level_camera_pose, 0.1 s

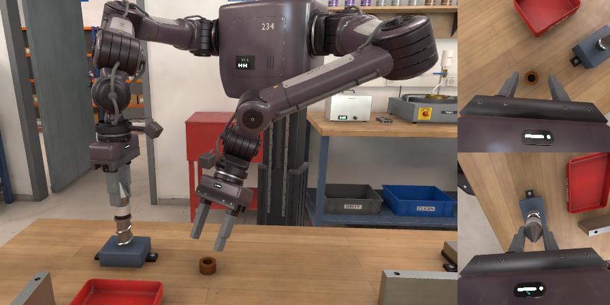R -223 273 631, 0 100 0, -19 0 -98, 32. L -43 350 594, -34 87 -37, -73 0 68, 58. Base. Camera 419, 0 27 96, 100 0 0
R444568408500600500481500402032 L489587399466587463427500568058 B500500500

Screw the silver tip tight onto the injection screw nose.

R444568408500600500438500421022
